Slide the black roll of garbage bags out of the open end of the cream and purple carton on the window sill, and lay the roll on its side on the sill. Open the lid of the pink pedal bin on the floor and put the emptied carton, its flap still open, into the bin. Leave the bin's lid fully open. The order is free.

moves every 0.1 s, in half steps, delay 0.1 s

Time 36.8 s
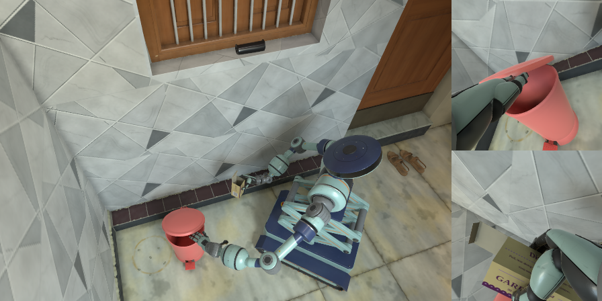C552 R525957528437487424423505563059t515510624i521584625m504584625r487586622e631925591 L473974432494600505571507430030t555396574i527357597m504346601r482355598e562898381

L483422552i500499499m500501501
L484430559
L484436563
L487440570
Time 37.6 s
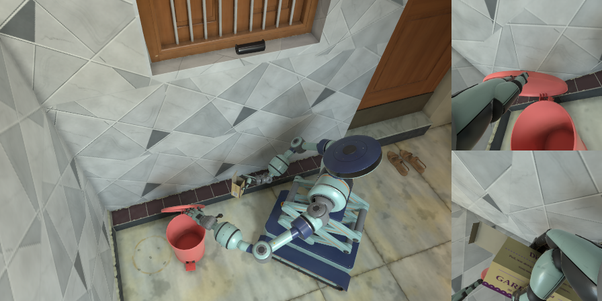C552 R525957528437487424423505563059t515510624i521584625m504584625r487586622e631925591 L465947460495600505571507430030t555396574i527356597m504346601r482355598e552891393

L494478580e468496571
L497484572
L497488563
L499496558
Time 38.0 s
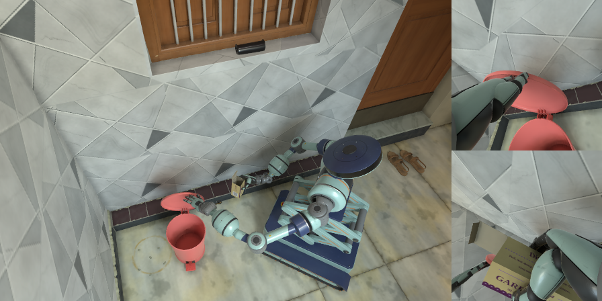C552 R525957528437487424423505563059t515510624i521584625m504584625r487586622e631925591 L463942478495600505571507430030t555396574i527356597m504346602r482355598e546889404

L499498545
L501496530
L502496513
hold
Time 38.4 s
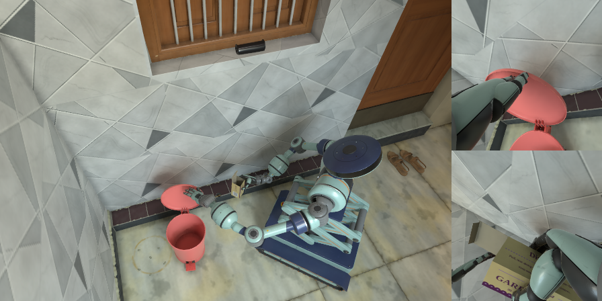C552 R525958528437487424423505563059t515510624i521584625m504584625r487586622e631925591 L463942488495600505571507430030t555396574i527356597m504346602r482355598e543889412

hold
L504498500
Lt501500500i500501501
Lt514512507i499507507m500504504r500501501
Lt523538524i497518517m500516513r501508508
